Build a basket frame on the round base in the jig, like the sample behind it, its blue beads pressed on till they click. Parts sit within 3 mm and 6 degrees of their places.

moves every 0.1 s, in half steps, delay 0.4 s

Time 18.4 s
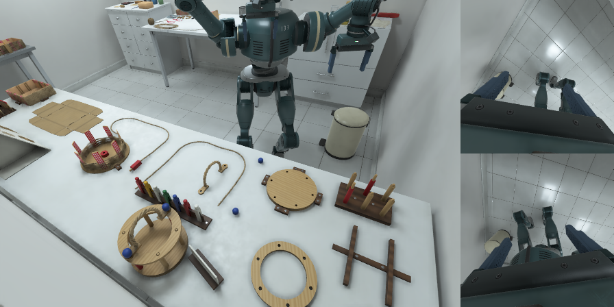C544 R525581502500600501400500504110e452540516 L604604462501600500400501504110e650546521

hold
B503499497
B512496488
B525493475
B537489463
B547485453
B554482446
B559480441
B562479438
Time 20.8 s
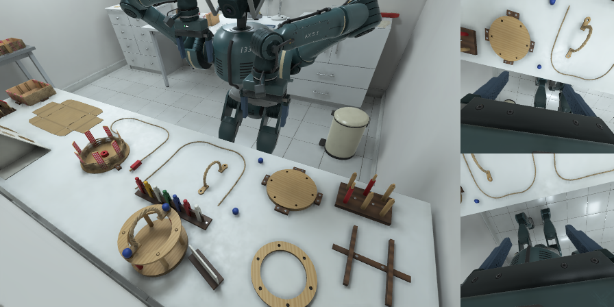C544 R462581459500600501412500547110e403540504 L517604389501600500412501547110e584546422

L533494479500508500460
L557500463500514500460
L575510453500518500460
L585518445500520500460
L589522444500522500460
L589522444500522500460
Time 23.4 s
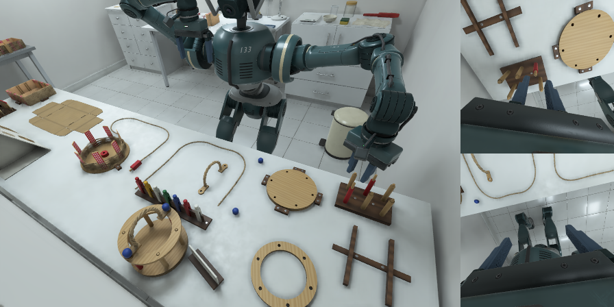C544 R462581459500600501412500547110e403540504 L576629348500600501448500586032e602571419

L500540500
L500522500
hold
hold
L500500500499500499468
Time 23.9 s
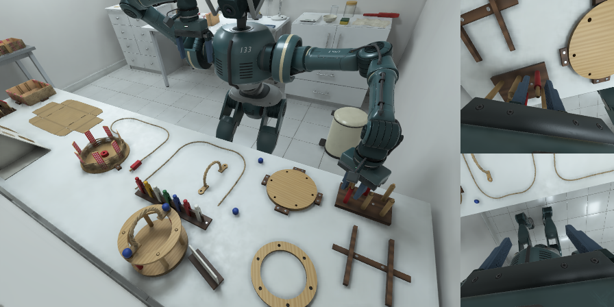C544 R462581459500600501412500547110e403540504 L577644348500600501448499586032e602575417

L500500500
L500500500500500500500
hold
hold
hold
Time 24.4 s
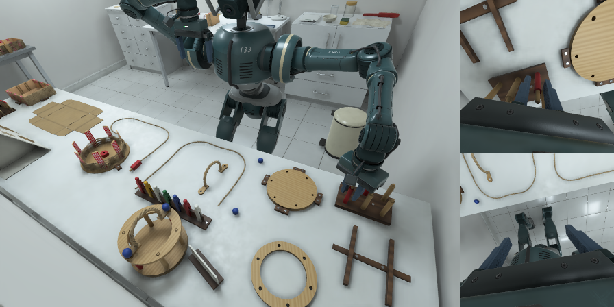C544 R462581459500600501412500547110e403540504 L577646348500600500448500586022e602576417

L500496500
L499480501
L490462505
L462454517e504490507
L433460530
L411476542
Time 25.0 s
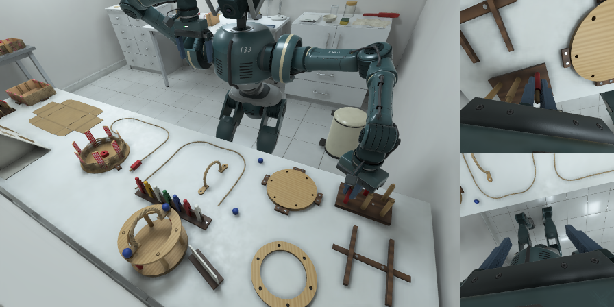C544 R462581459500600501412500547110e403540504 L577646348500600500448500586012e602575417

L402488545
L401496547
L398498547
L398500547
L401500547
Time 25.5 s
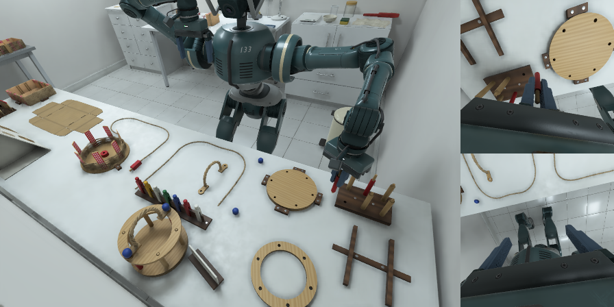C544 R462581459500600501412500547110e403539504 L564636354500600500448500586012e602572418

L405502545
L412506541499500501500
L436516530
L464522518
L485516508
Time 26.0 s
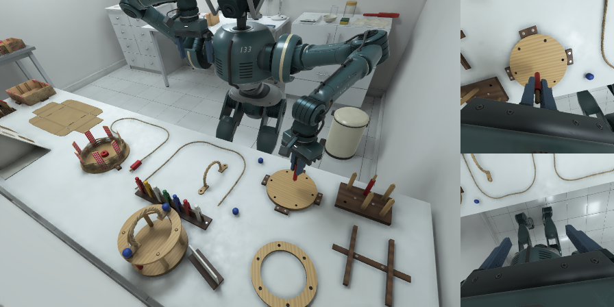C544 R462581459500600501412500547110e403539504 L538636366501600500448500586012e593565414

hold
hold
hold
hold
hold
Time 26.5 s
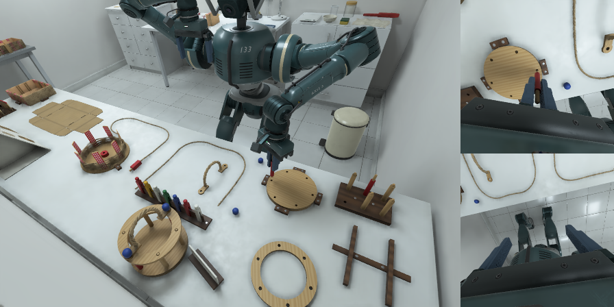C544 R462581459500600501412500547110e403539504 L523640373500600499448501586012e584562411

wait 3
L501510499
L501520499
L503524500
L500522500
L500520500
L500518500
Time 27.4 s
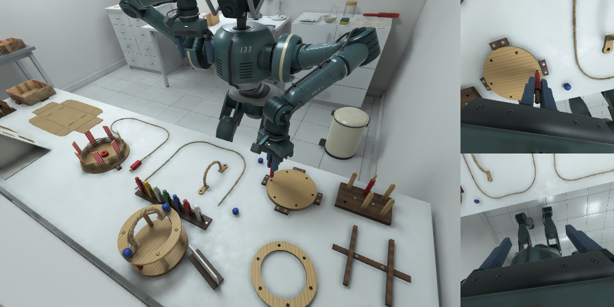C544 R462581459500600501412500547110e403539504 L523641373500600499448501586012e584563411

hold
L500504500
hold
hold
L500502500500500500520
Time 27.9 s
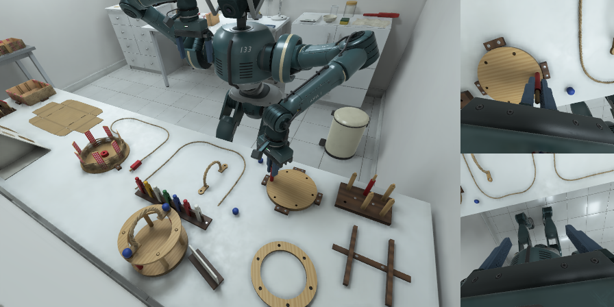C544 R462581459500600501412500547110e403539504 L523646373500600499448501585012e584564410

hold
hold
hold
hold
hold
L500488500
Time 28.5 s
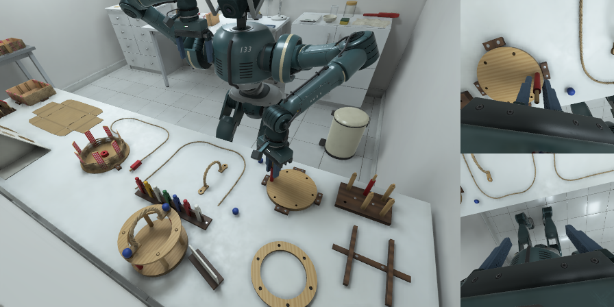C544 R462581459500600501412500547110e403539504 L523646373500600499448501585028e584565410

L500472500
L500448500
L500424500
L514414497
L539420493e533492523
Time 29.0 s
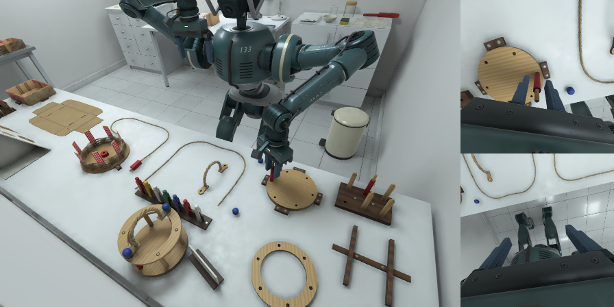C544 R462581459500600501412500547110e403539504 L523645373500600499448501586032e584564410

L568442487
L589472482503500500500
L597494479
L600508479
L600514479
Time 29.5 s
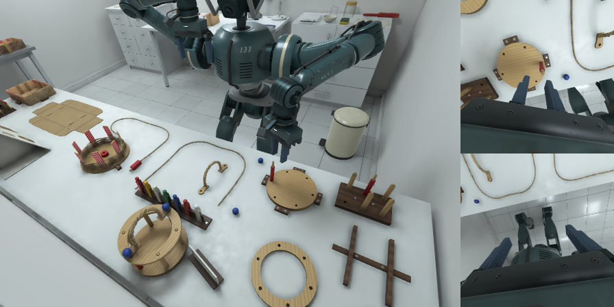C544 R462582459500600501412500547110e403540504 L529625372500600499448501586032e588560415

L600516479
L600516479
L603516479
L597522479
L594530479
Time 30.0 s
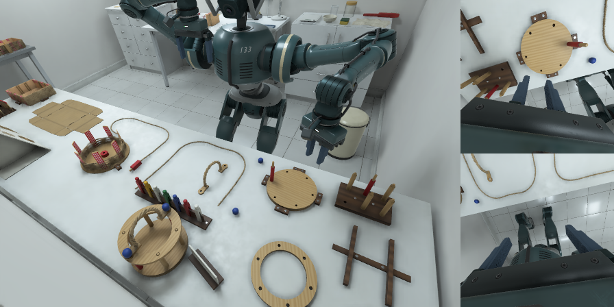C544 R462581459500600501412500547110e403540504 L555625366499600500448500585032e604568422

L575548485
L541570492
L514576497
L503560500
L500536500
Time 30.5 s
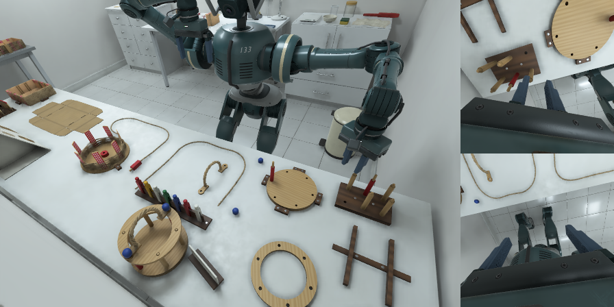C544 R462581459500600501412500547110e403540504 L581631361499600500448499585032e613578428

hold
hold
hold
L500500500
L500500500500500500490
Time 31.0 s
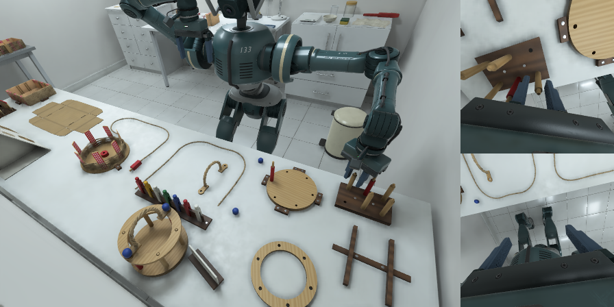C544 R462581459500600501412500547110e403540504 L584646360500600500448500586032e614583428

L499500501
L499500501500500500470
hold
hold
hold
L499498501
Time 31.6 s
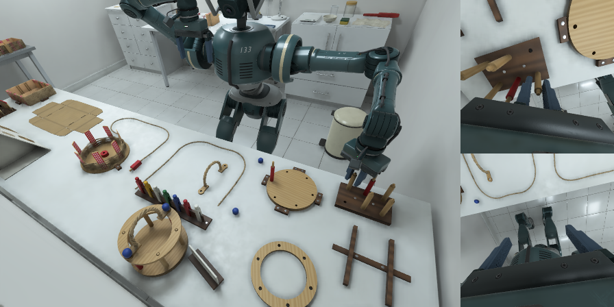C544 R462581459500600501412500547110e403540504 L584646360500600500448500586013e615583428

L497480500
L490460499e499498499
L459454497e483476484
L425462495e465456470
L401474492
L392488492
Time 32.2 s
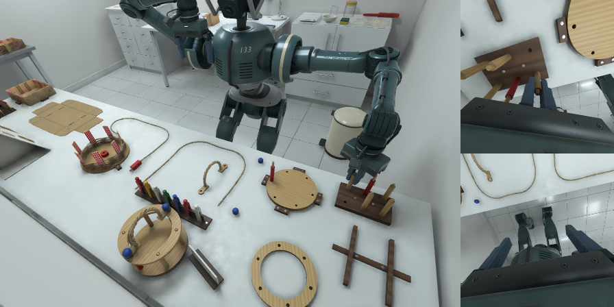C544 R462581459500600501412500547110e403540504 L584645360500600500448500585012e615583428

L388496490
L388498490
L389498489
L389498489
L392500492
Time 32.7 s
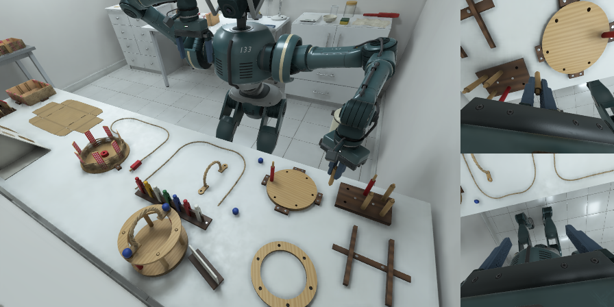C544 R462581459500600501412500547110e403540504 L564636359501600500448500586012e605573421

L401504492
L429514494
L459520497
L484516499
L496506499
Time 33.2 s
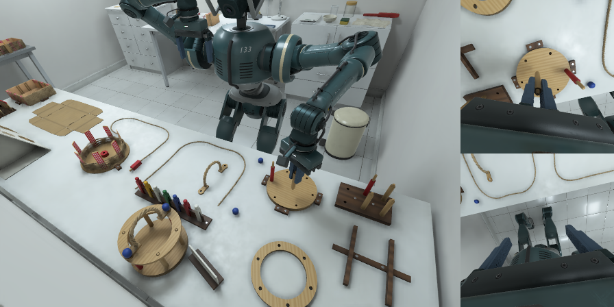C544 R462581459500600501412500547110e403540504 L535636356500600501448500586012e584565410

hold
hold
L501510499
L501520499
L503526500
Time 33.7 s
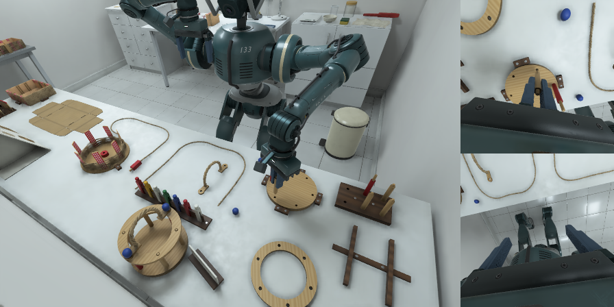C544 R462581459500600501412500547110e403540504 L524639356500600500448500585012e576565407

L501522501
L500520500
L500518500
L500512500
L500504500
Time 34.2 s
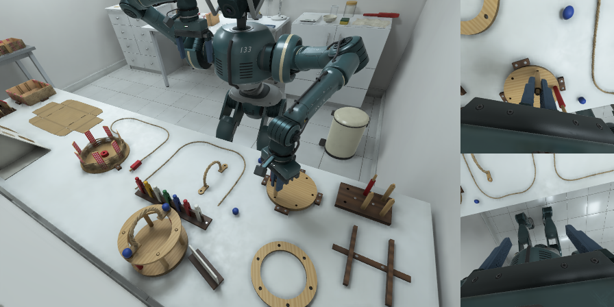C544 R462581459500600501412500547110e403540504 L524643355500600500448500586012e575566406

hold
hold
L500500500500500500520
hold
hold
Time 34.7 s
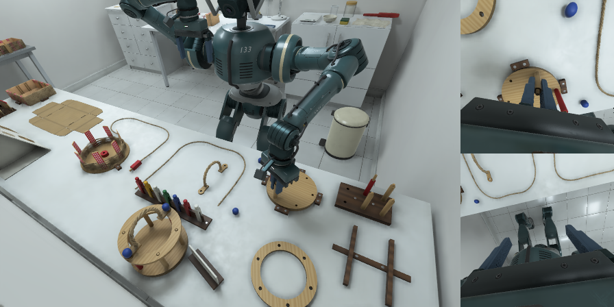C544 R462581459500600501412500547110e403540504 L524646355500600500448500586012e575568405

hold
hold
hold
L500490500
L500472500
L501448499
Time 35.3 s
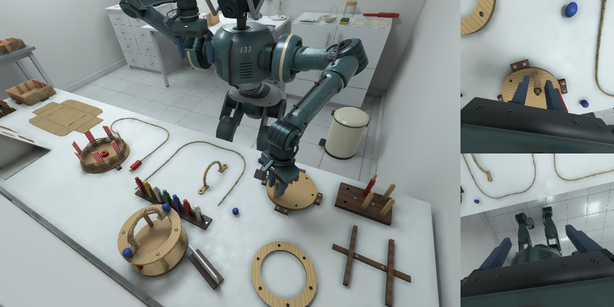C544 R462581459500600501412500547110e403540504 L524646355500600500448500586032e575568405

L503426500
L521420495
L553436490
L582462484500500500500
L596484480
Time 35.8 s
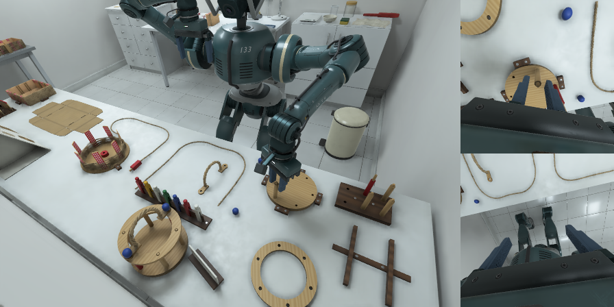C544 R462581459500600501412500547110e403540504 L524636355500600500448500585032e576564407

L601498477
L601504477
L600506479
L603508479
L600508479
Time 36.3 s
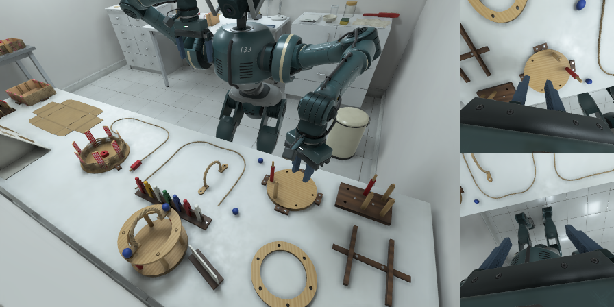C544 R462581459500600501412500547110e403540504 L545627351500600500448500586032e588564412

L600508479
L597514479
L597524479
L576542484
L539566490
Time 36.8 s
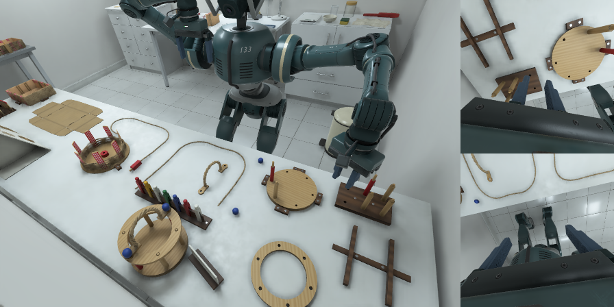C544 R462581459500600501412500547110e403540504 L569628346500600500448500586032e596568415

L513574495
L503560497
L500536500
hold
hold
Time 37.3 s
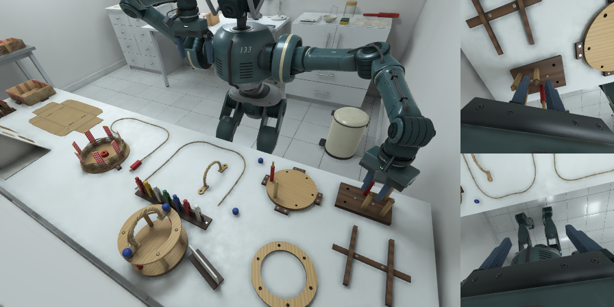C544 R462581459500600501412500547110e403540504 L587641342500600500448500586032e599576415

hold
L500500500
L500500500500500500468
hold
hold
hold
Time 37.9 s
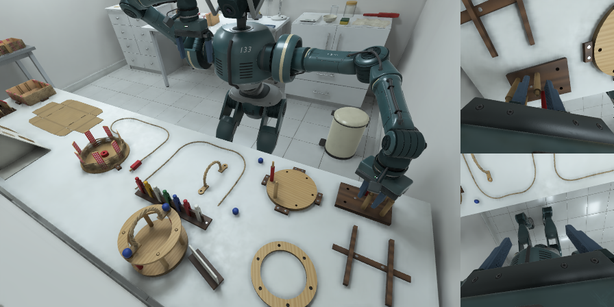C544 R462581459500600501412500547110e403540504 L587646342500600500448500586032e599577415

hold
hold
L500498500
L500482500
L496466504
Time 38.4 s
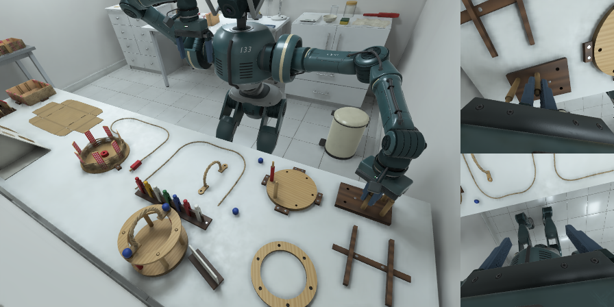C544 R462581459500600501412500547110e403540504 L587646342500600500448500586012e599577415

L475456521
L452460540
L434472553
L425486562e528500526
L423496564e522508518
L420498565e515502514
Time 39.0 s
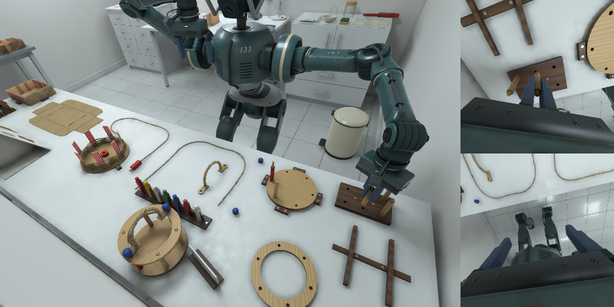C544 R462581459500600501412500547110e403540504 L585640343500600500448500586012e601575416

L421496563
L420498565
L420498565
L423500562
L425502559
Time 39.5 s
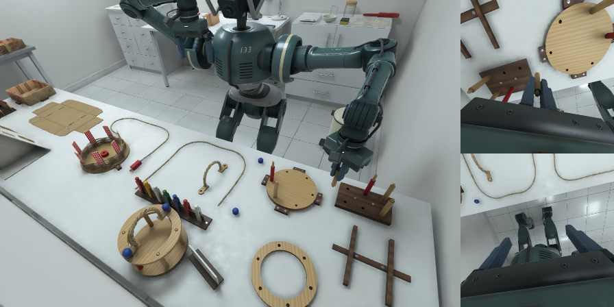C544 R462581459500600501412500547110e403540504 L566636359500600499448501586012e607574422

L434506556
L452514540
L474520522
L490516507
hold
